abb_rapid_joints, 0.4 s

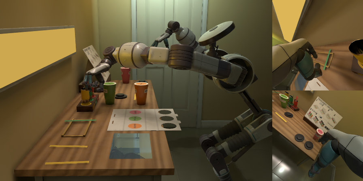R joints 144 100 -63 121 -78 92 -166, 479 -519 1111, 0 0 -100, 98 17 0, 119, tips 21 -14 152, 30 130 154, 6 130 155. L joints 150 38 -111 82 56 -96 81, 928 368 993, -2 35 -94, -68 -69 -25, 12, tips 24 -36 133, 26 -81 135, 9 -54 92. Torso joints 246. Base. Camera 699 1765 1359, 0 -97 -25, -100 0 -1
T_ROB_R: MoveAbsJ [144.1,100.3,-63.3,120.7,-77.8,92.0,-166.3], vmax, fine, tool0;
T_ROB_R: g_MoveTo 119.0;
T_ROB_R: Set_thumb [21.3,-13.6,151.9];
T_ROB_R: Set_index [29.9,129.6,153.6];
T_ROB_R: Set_middle [5.8,130.3,154.5];
T_ROB_L: MoveAbsJ [150.5,38.2,-110.9,82.0,56.0,-96.3,81.1], vmax, fine, tool0;
T_ROB_L: g_MoveTo 11.6;
T_ROB_L: Set_thumb [23.9,-35.5,133.2];
T_ROB_L: Set_index [25.9,-81.0,135.0];
T_ROB_L: Set_middle [8.9,-54.0,92.4];
Set_torso [246.3];
Set_base [0.0,0.0,0.0];

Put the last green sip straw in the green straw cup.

T_ROB_R: MoveAbsJ [144.1,100.4,-63.4,120.7,-77.8,91.8,-166.3], vmax, fine, tool0;
T_ROB_R: Set_thumb [21.2,-13.5,151.9];
T_ROB_R: Set_index [30.0,129.5,153.6];
T_ROB_R: Set_middle [5.7,130.2,154.5];
T_ROB_L: MoveAbsJ [146.3,39.7,-107.7,74.6,61.9,-102.8,96.6], vmax, fine, tool0;
T_ROB_L: g_MoveTo 11.4;
T_ROB_L: Set_thumb [23.9,-35.4,133.2];
T_ROB_L: Set_index [25.4,-81.1,134.9];
T_ROB_L: Set_middle [8.9,-54.0,92.2];
Set_torso [247.3];
Set_base [0.0,0.1,0.0];
